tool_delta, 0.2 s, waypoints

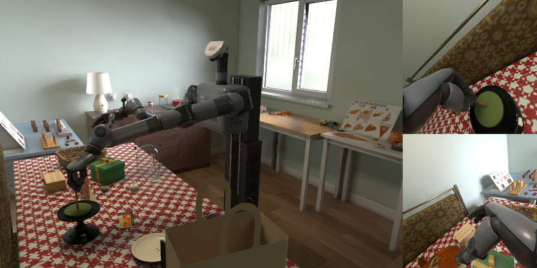R -538 407 1580, -36 58 -73, -89 0 45, 84, tips 17 -4 124, 28 96 125, 6 97 124, -17 97 121. L -470 512 1066, -1 99 -13, 66 10 74, 0, tips 14 -44 121, 24 -48 124, 6 -50 125, -14 -43 56. Base. Camera 715, 0 27 96, 100 -1 0

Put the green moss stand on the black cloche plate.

R500500500500500500499t500501500i500499500m500500500r500500500 L500500500t505488495i499509496m500508495r500500500 B500500500
